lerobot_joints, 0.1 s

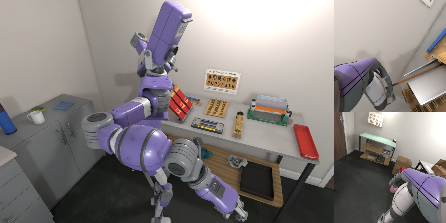R joints 94 136 -78 105 103 -55 14, 175 -617 371, 17 19 -97, 76 -65 1, 88, tips 15 -5 124, 24 98 126, 6 98 125, -10 40 66. L joints 53 127 -74 124 48 -73 72, 117 635 297, -50 28 -82, -48 -88 -1, 0, tips 17 -36 106, 19 -52 108, 6 -45 63, -10 -43 56. Torso joints 522. Base. Camera -7 -896 881, 8 84 -54, 100 -10 -1
{"right_j1.pos": 94.4, "right_j2.pos": 135.9, "right_j3.pos": -78.4, "right_j4.pos": 105.3, "right_j5.pos": 102.8, "right_j6.pos": -55.4, "right_j7.pos": 14.3, "right_grip.pos": 92, "right_thumb_x.pos": 15.1, "right_thumb_y.pos": -4.7, "right_thumb_z.pos": 124.3, "right_index_x.pos": 23.8, "right_index_y.pos": 98.0, "right_index_z.pos": 125.6, "right_middle_x.pos": 6.2, "right_middle_y.pos": 98.4, "right_middle_z.pos": 125.3, "right_ring_x.pos": -10.0, "right_ring_y.pos": 39.9, "right_ring_z.pos": 65.6, "left_j1.pos": 53.5, "left_j2.pos": 126.9, "left_j3.pos": -73.7, "left_j4.pos": 124.4, "left_j5.pos": 48.5, "left_j6.pos": -73.0, "left_j7.pos": 72.3, "left_grip.pos": 0, "left_thumb_x.pos": 16.8, "left_thumb_y.pos": -35.8, "left_thumb_z.pos": 106.2, "left_index_x.pos": 19.2, "left_index_y.pos": -51.8, "left_index_z.pos": 108.1, "left_middle_x.pos": 6.4, "left_middle_y.pos": -44.6, "left_middle_z.pos": 63.1, "left_ring_x.pos": -10.3, "left_ring_y.pos": -42.7, "left_ring_z.pos": 56.0, "t1.pos": 521.7, "forward.pos": 0.0, "left.pos": 0.0, "turn_left.pos": 0.0}

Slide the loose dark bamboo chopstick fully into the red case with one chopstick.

{"right_j1.pos": 94.4, "right_j2.pos": 135.9, "right_j3.pos": -78.4, "right_j4.pos": 105.3, "right_j5.pos": 102.9, "right_j6.pos": -55.4, "right_j7.pos": 14.3, "right_grip.pos": 92, "right_thumb_x.pos": 15.2, "right_thumb_y.pos": -4.9, "right_thumb_z.pos": 124.3, "right_index_x.pos": 23.7, "right_index_y.pos": 98.6, "right_index_z.pos": 125.6, "right_middle_x.pos": 6.2, "right_middle_y.pos": 98.6, "right_middle_z.pos": 125.3, "right_ring_x.pos": -10.0, "right_ring_y.pos": 40.0, "right_ring_z.pos": 65.5, "left_j1.pos": 53.5, "left_j2.pos": 126.9, "left_j3.pos": -73.7, "left_j4.pos": 124.4, "left_j5.pos": 48.5, "left_j6.pos": -73.0, "left_j7.pos": 72.3, "left_grip.pos": 2, "left_thumb_x.pos": 16.8, "left_thumb_y.pos": -32.2, "left_thumb_z.pos": 106.2, "left_index_x.pos": 18.7, "left_index_y.pos": -56.3, "left_index_z.pos": 108.1, "left_middle_x.pos": 6.4, "left_middle_y.pos": -44.6, "left_middle_z.pos": 64.1, "left_ring_x.pos": -10.3, "left_ring_y.pos": -42.8, "left_ring_z.pos": 56.0, "t1.pos": 521.7, "forward.pos": -0.2, "left.pos": 0.1, "turn_left.pos": 0.0}
